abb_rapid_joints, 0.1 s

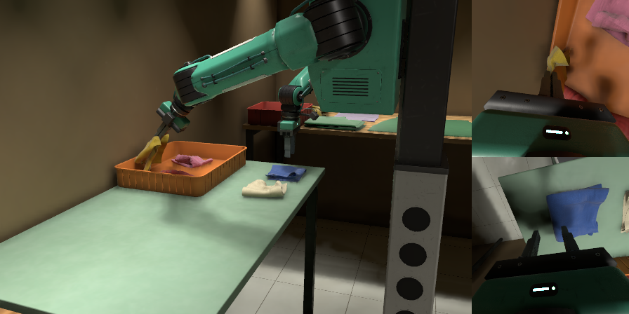R joints 78 76 -122 133 -126 61 67, 321 -349 73, 0 0 -100, 0 100 0, 46. L joints 70 -10 -90 52 32 -66 -14, 754 -158 142, 65 0 -76, -76 0 -65, 3. Torso joints 743. Base. Camera -103 1239 489, 36 -90 -26, -93 -37 -1
T_ROB_R: MoveAbsJ [77.8,76.5,-122.4,133.2,-126.0,61.5,66.8], vmax, fine, tool0;
T_ROB_R: g_MoveTo 45.6;
T_ROB_L: MoveAbsJ [69.9,-9.9,-90.2,52.4,31.8,-66.0,-13.7], vmax, fine, tool0;
T_ROB_L: g_MoveTo 2.7;
Set_torso [742.9];
Set_base [0.0,0.0,0.0];

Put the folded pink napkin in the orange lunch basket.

T_ROB_R: MoveAbsJ [77.8,76.4,-122.4,133.2,-126.1,61.5,66.8], vmax, fine, tool0;
T_ROB_L: MoveAbsJ [68.7,-8.9,-92.0,55.8,29.1,-66.9,-10.0], vmax, fine, tool0;
T_ROB_L: g_MoveTo 3.7;
Set_base [0.1,0.0,0.0];
